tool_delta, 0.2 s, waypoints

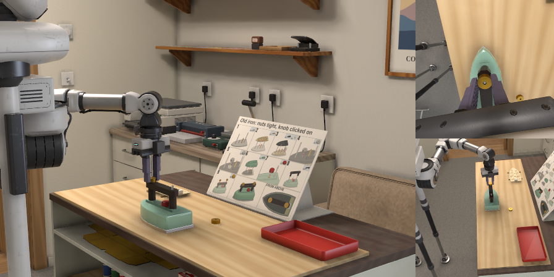R -168 442 1871, 0 100 -1, 70 0 71, 25. Base. Camera 580, 0 17 99, 100 0 0

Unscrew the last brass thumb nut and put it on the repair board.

R500500500500500390491 B500500500
